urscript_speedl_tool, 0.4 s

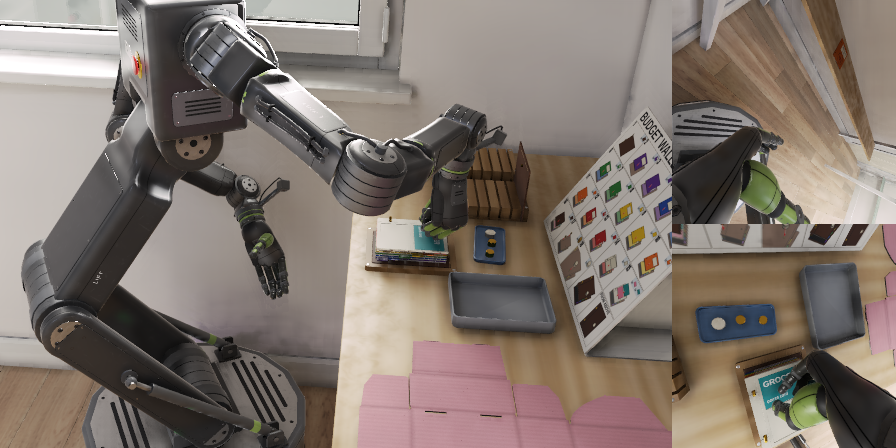R 198 774 1319, -45 74 50, 37 66 -65, 2, tips 15 35 124, 16 59 125, 6 44 74, -10 40 66, -22 39 59. L -112 1008 1490, 2 8 -100, -54 -84 -7, 96, tips 15 12 123, 21 -106 124, 4 -106 125, -13 -107 122, -28 -104 102. Base. Camera 1616, 2 51 86, 100 -3 0

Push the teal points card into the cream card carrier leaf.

speedl(in_tool([-0.003, -0.015, -0.015, 0.00, 0.00, 0.00]), a=5) # right
rq_move(244) # right
set_thumb([0.000, 0.000, 0.000]) # right
set_index([0.002, -0.010, 0.000]) # right
set_middle([0.000, 0.000, 0.000]) # right
set_ring([0.000, 0.000, 0.000]) # right
set_little([0.000, 0.000, 0.000]) # right
speedl(in_tool([0.000, 0.000, 0.000, 0.00, 0.00, 0.00]), a=5) # left
rq_move(0) # left
set_thumb([0.000, 0.000, 0.000]) # left
set_index([0.000, 0.000, 0.000]) # left
set_middle([0.000, 0.000, 0.000]) # left
set_ring([0.000, 0.000, 0.000]) # left
set_little([0.000, 0.000, 0.000]) # left
set_base([0.000, 0.000, 0.000])
